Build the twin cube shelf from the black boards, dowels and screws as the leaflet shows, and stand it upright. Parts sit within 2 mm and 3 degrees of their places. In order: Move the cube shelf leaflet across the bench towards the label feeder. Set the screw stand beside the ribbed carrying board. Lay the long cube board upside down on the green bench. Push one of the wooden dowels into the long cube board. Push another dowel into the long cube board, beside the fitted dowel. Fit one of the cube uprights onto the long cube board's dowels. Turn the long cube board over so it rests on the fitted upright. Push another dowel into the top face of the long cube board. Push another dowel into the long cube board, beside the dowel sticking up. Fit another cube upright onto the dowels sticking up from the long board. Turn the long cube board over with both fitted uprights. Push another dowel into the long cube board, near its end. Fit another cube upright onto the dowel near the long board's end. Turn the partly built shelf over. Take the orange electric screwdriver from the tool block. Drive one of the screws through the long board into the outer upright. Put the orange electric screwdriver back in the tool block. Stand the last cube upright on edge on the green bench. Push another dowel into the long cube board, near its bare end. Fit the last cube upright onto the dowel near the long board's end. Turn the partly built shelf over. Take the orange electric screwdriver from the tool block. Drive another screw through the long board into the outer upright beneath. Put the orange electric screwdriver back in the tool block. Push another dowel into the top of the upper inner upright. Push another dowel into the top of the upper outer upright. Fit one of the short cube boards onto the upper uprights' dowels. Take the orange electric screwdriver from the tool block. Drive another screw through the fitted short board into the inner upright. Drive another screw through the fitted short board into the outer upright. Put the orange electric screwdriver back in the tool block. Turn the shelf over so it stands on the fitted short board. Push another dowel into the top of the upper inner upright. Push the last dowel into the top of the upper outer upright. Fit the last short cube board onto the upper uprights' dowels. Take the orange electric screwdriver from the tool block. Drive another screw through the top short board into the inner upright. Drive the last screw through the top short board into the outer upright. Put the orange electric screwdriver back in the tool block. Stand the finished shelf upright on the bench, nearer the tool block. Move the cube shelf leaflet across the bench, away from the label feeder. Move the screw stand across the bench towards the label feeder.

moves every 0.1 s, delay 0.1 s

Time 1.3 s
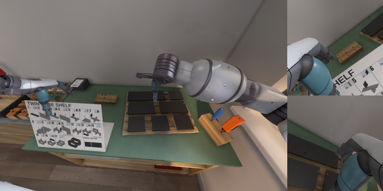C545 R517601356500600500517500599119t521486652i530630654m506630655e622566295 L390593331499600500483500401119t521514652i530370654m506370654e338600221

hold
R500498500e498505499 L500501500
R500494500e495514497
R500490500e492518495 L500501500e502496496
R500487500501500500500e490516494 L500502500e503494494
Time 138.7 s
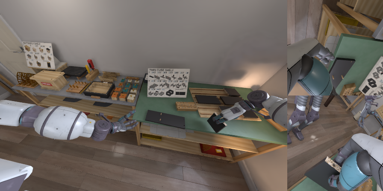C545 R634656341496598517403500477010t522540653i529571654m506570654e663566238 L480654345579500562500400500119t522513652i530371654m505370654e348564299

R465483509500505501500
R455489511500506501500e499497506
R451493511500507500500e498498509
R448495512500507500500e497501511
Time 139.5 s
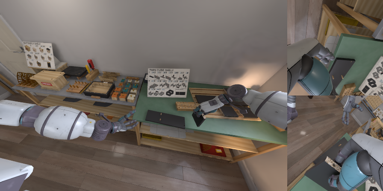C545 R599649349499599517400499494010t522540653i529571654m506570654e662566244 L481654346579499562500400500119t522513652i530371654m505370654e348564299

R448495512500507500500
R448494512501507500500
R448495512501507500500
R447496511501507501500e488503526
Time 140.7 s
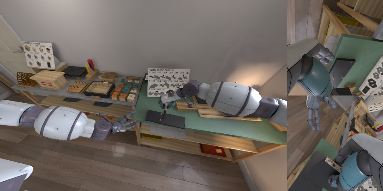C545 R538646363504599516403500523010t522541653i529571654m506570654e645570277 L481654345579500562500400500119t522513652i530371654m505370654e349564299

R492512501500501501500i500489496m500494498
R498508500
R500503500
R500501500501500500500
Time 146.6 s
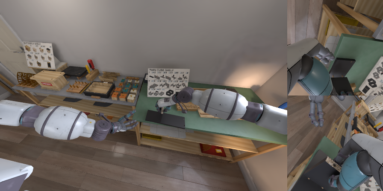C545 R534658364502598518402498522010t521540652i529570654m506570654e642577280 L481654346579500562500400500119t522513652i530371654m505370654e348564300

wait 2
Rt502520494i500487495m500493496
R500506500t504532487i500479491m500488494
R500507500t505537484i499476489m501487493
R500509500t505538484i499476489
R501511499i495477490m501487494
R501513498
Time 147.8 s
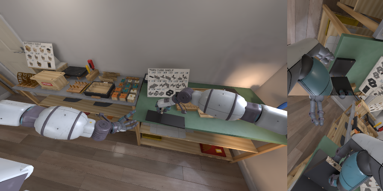C545 R534659365502598519402498522008t522541652i537569654m505570654e641578280 L481654346579500562500400500119t522513652i530371654m505370654e349564300

Ri491478489
hold
hold
R501513499
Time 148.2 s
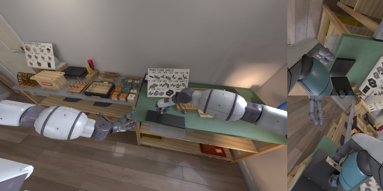C545 R534659365502598519403498522008t521541652i535569654m505569653e641578280 L481654346579500562500400500119t522513652i530371654m505370654e349564300

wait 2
R501510500
R501507500
R500504500e500497502
R500500500
hold
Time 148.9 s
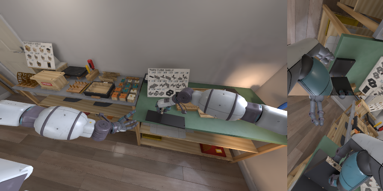C545 R534659364502598518403498522009t521541652i535570654m505569654e641577280 L481654345579500562500400500119t522513652i530371654m505370654e348564299

R500500500
hold
R500500500
hold
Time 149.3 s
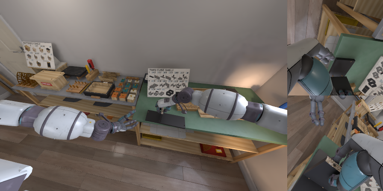C545 R534658364502598518402498522009t522541652i535570654m505570654e641577280 L480653345579499562500400500119t522513652i530371654m505370654e348564299

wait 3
R500501499t503526491i495484493m501492496
Rt501506498i498496499m500498499
Rt500499500i501500500m500501500
Ri501500500
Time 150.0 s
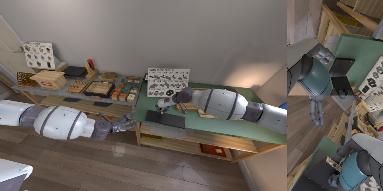C545 R534658364502598518402498522011t521540652i534571654m505571654e641577280 L481653345579499562500400500119t522513652i530371654m505370654e348564299

Rt500499500i501500500m500501500
Ri500501500
Rt500497499i501504499m500504499
Rt500493500i500510499m500510500
Rt500490500i498513499m501513500
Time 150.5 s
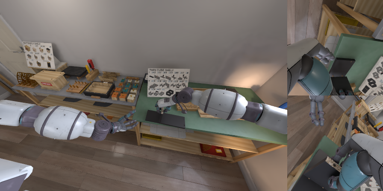C545 R534658364502598518402498522017t521537652i536574654m505573654e641577280 L481654345579500562500400500119t522513652i530371654m505370654e348564299

Rt500490501i496513501m501513501
Rt500490501i496512501m501512500
Rt500493501i496509501m500509500
Rt500496500
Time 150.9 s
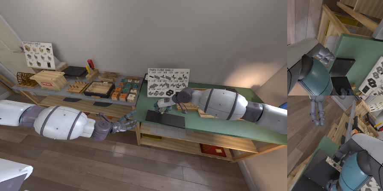C545 R534659364502598518402498522042t521526653i533588654m506588654e641577280 L481654345579500562500400500119t522513652i530371654m505370654e348564299

Rt500499500
hold
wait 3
R500499500
R500497500
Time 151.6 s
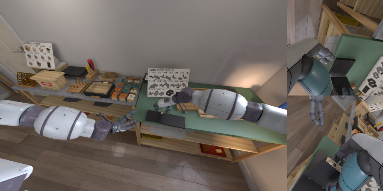C545 R534659364502598518402498522051t521523653i530593655m506593654e641577280 L481654345579500562500400500119t522513652i530371654m505370654e348564299

R500493500
R500487500
R500479500
R499470500501500500500
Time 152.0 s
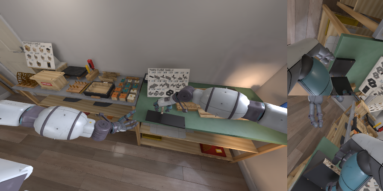C545 R534655364502598518402498522051t521523653i530593655m506593654e642576279 L481654345579500562500400500119t522513652i530371654m505370654e348564299

R498465499503500501500
R496464497506499503500e510486492
R495468494509499505500
R494473491513498506500
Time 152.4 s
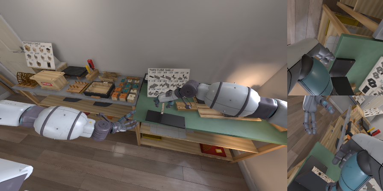C545 R533640363499597524402494521051t521523653i530593655m506593654e645570278 L481654345579500562500400500119t522513652i530371654m505370654e348564299

R494480489515498507500
R495483488517498508500
R498486487518498509500
R501490486518498509500
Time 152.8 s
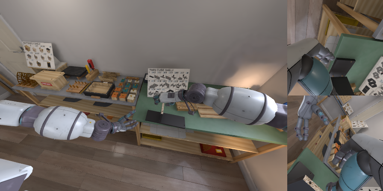C545 R531631360489589544403481516051t521523653i530593655m506593654e650570268 L480654345579500561500400500119t522513652i530371654m505370654e348564299

R504494484517498508500
R508499482517498508500
R511504481518498508500
R515511480518498507500
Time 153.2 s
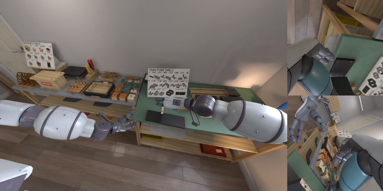C545 R532628354479574564406467507051t521523653i530593655m506593654e656574254 L481654345579500561500400500119t522513652i530371654m505370654e348564299

R517515479517499506500
R518519480516499505500
R517522481515500504500e503516464
R515524483514501502500e500518468
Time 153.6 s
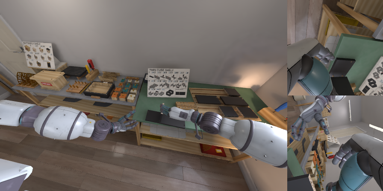C545 R539634346472553580409459495051t521523653i530593655m506593654e660581233 L480654345579500562500400500119t522513652i530371654m505370654e348564299

R513528484513503500500e497523469
R512530484513504499500
R508530485513505498500
R503528487512506496500
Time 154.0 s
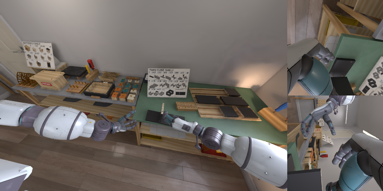C545 R544643340475539589409460492051t521523653i530593655m506593654e659588224 L480654345579500562500400500119t522513652i530371654m505370654e348564299

R499527489510507495500
R495527491509508494500
R492527493509508493500e476542472
R489527494509509492500e469547469
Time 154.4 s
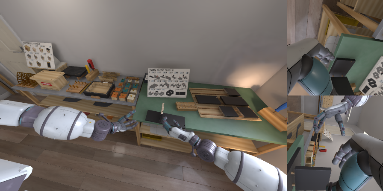C545 R543655336488526596405469497051t521523653i530593655m506593654e651607210 L480654345579500562500400500119t522513652i530371654m505370654e348564299

R486526495509510491500e459554463
R482527495508511490500e446562456
R479526497508512489500
R476525499508512488500
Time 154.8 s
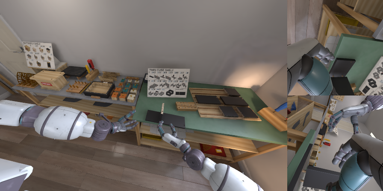C545 R538664335503516599402481506051t521523653i530593655m506593654e638623200 L480654345579500562500400500119t522513652i530371654m505370654e348564299

R476524500508511488500
R478522504507510488500
R483518509505509490500
R489513514503506493500
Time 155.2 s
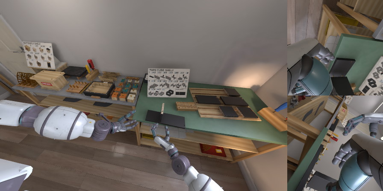C545 R531673336519503598402496519051t521523653i530593655m506593654e609644184 L481654345579500562500400500119t522513652i530371654m505370654e348564299

R496507516501503497500
R500502515501502499500
R501501509500501500500
R501500504
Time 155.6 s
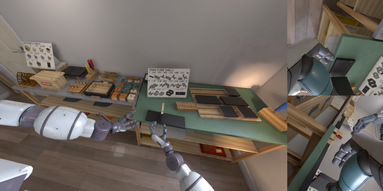C545 R529676342524499597403500524051t521523653i530593655m506593654e595651184 L480654345579500562500400500119t522513652i530371654m505370654e348564299

R500500501
hold
hold
hold
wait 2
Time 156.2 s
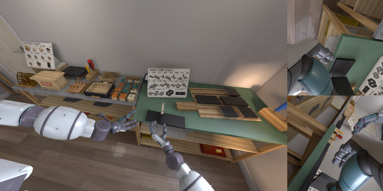C545 R529676342524500597403500524051t521523653i530593655m506593654e595651185 L480654345579500562500400500119t522513652i530371654m505370654e348564299

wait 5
R502500505t500503500i500498500m500498500
R504501510501500500500t500506500i500495500m500495500
R506501520i500495500
R508501528501500500500t500505500i500495500m500495500e513500531
R509500533t500504500i500495500m500495500e512500535
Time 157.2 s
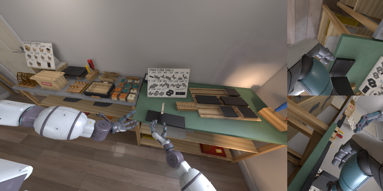C545 R531676346524499597403500524042t521527653i530589655m506589654e596652189 L481654345579500562500400500119t522513652i530371654m505370654e348564299

R510500533t501508499i500494499m500497500e509500532
R507500527t500499500i500499500m500499500e503501524
R505499519t500503500i500497500m500499500e502501517
R502500510t499498500i500501500e500500509
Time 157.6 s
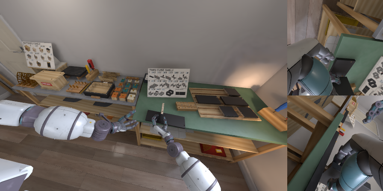C545 R534676360524498597403499524033t522532653i530584654m506585654e600652203 L480654345579500562500400500119t522513652i530371654m505370654e348564299

R501500505e500500504
Rt500499500e500500501
Re500501500
Re500501499
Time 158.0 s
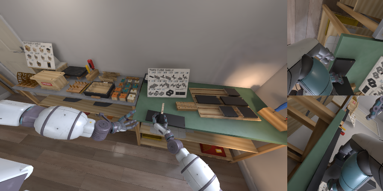C545 R535676362524498597403500524033t521531653i530584654m506585654e601652205 L481654345579500562500400500119t522513652i530371654m505370654e348564299

Re500500500
Re500500500
Re500500500
R500500500
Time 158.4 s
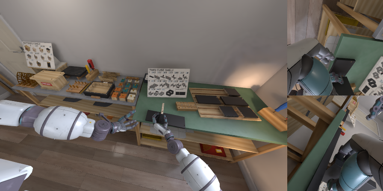C545 R535675362524498597403500524033t521531653i530585654m506584654e601652205 L481654345579499562500400500119t522513652i530372654m505370654e348564299

hold
Rt500504500i500497500m500496500
hold
Rt500504500i500496500m500495500
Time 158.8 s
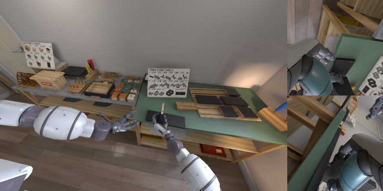C545 R535675362524498597403500524030t521533653i530583654m506583654e600652204 L480654345579500562500400500119t522513652i530371654m505370654e348564299

Rt500504500i500496500m500495500
hold
Rt500503500i500496500m500495500
Rt500503500i500496500m500495500
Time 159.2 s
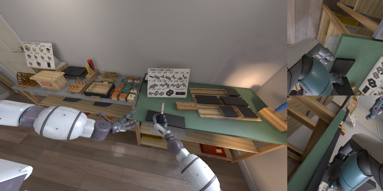C545 R535675362524498597403500524021t522537653i530579654m506578654e600652204 L480654345579500562500400500119t522513652i530371654m505370654e348564299

Rt500503500i500496500m500495500
Rt500504500i500496500m500495500
Rt500504500i500496500m500501500
Rt500499500i500496500
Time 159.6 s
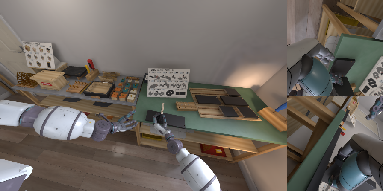C545 R535675362524498597403500524014t522540653i530575654m506573655e600652204 L480654345579500562500400500119t522513652i530371654m505370654e348564299

Rt500501500i500501500m500498499
Rt501511497i500494498m500494498
Rt502524492i499486495m501490497
Rt504535486i499478491m501487495
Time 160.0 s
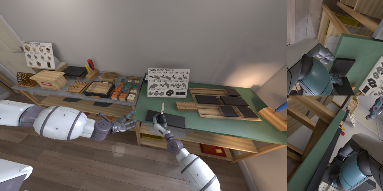C545 R535675362524498597403500524011t522542653i530573654m505573654e600652204 L480654345579500562500400500119t522513652i530371654m505370654e348564299

hold
Rm501487494
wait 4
R500498500
R500494500
R501485500501500502500
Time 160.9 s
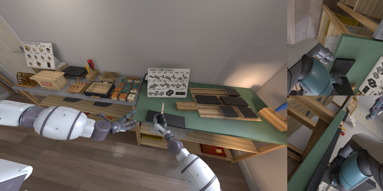C545 R535675362524498597403500524009t522543653i530572654m507572655e600652204 L480654345579500562500400500119t522513652i530371654m505370654e348564299

R502475499502500504500
R504464498502500508500
R505457498503500512500
R507452499505500516500e527486508
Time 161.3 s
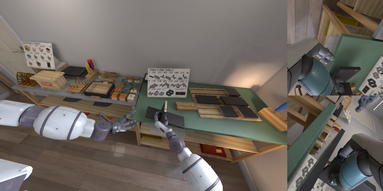C545 R536664361524499597403491524008t524543653i530572654m507570654e600652202 L480654345579500562500400500119t522513652i530371654m505370654e348564299

R508452499505500518500e534482513 L500500500
R509455498505499518500t499533486i500478491m500491496e532483512
R508460497505499518500e526485510
R509464497506500517500
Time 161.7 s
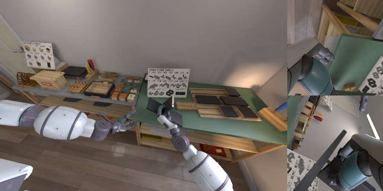C545 R539646360524499597409465522008t525543653i531573654m507570654e609647204 L480654345579500562500400500119t522513652i530371654m505370654e348564299

R509466498506500517500
R509473498505500518500
R509476498505500518500
R509481497506500518500
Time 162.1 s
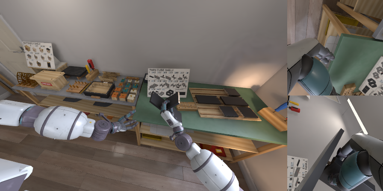C545 R544632360524499597423439518009t524543653i532572654m507571655e617642207 L481654345579500562500400500119t522513652i530371654m505370654e348564299

R509484497506500518500i497479491m500489494e507496506
R509489498505500518500
R509492498505500518500
R509496498505500518500
